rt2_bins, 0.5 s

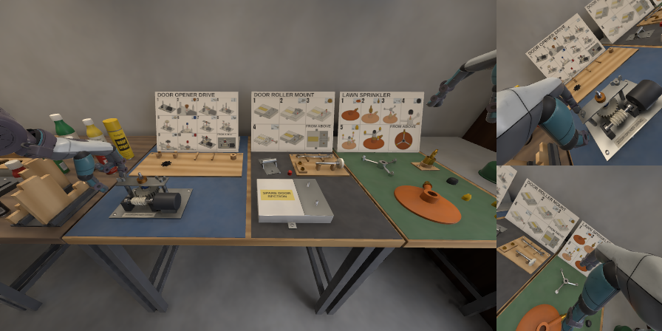R 683 -628 304, 0 0 -100, 100 0 0, 119, tips 21 -14 152, 30 130 154, 6 130 155. L 696 382 104, 5 -2 -100, -95 31 -5, 28, tips 22 -24 153, 22 -90 154, 8 -55 93. Base. Head -5 34. Camera 265 -6 430, 82 -7 -57, -8 -100 0

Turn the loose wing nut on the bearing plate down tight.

0 128 128 128 128 128 128 0 128 128 128 128 128 128 128 128 128 109 112 129 128 128 128 191 128 128 128 128 127 128 128 128 128 128 128 128 128 128
